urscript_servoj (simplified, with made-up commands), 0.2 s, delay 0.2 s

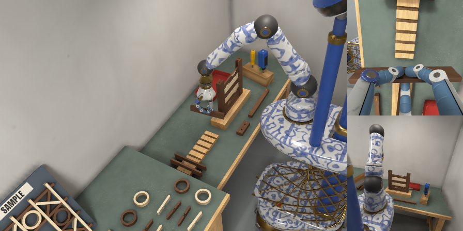R joints -14 25 9 108 5 44 45, 464 191 211, 0 13 -99, 90 -44 -6, 8, tips 0 -11 145, 8 3 143, -14 8 146. Torso joints 536. Base. Camera -239 1207 1395, 49 -53 -69, -82 -55 -15
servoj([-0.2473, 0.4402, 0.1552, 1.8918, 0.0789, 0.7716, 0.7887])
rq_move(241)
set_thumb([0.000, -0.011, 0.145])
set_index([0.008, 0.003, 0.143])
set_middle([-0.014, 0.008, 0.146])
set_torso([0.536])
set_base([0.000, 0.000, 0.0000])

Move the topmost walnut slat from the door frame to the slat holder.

servoj([-0.2794, 0.6424, 0.1334, 1.9325, 0.0856, 0.5203, 0.8205])
rq_move(255)
set_thumb([0.000, -0.007, 0.143])
set_index([0.003, 0.007, 0.142])
set_middle([-0.002, 0.000, 0.140])
set_base([0.000, 0.000, 0.0004])
